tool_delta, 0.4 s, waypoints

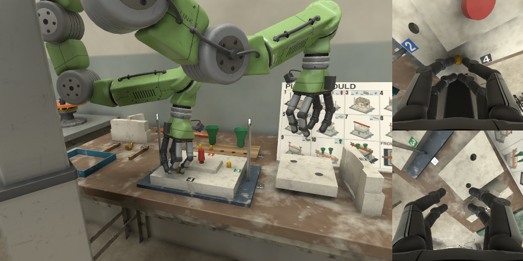R 286 187 604, 0 100 0, 89 0 46, 43, tips 18 -30 147, 18 30 146, -18 29 147, -18 -29 147. L -77 308 645, -18 97 -15, 63 -1 -78, 13, tips 18 15 147, 18 -13 147, -18 -8 146, -18 8 146. Base. Camera 371, -1 29 96, 100 4 0

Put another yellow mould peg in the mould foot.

R500500500500500500499t500500500i500500500m500500500r500500500 L500500500500500500513t500505500i500493499m500489500r500511500 B500500500
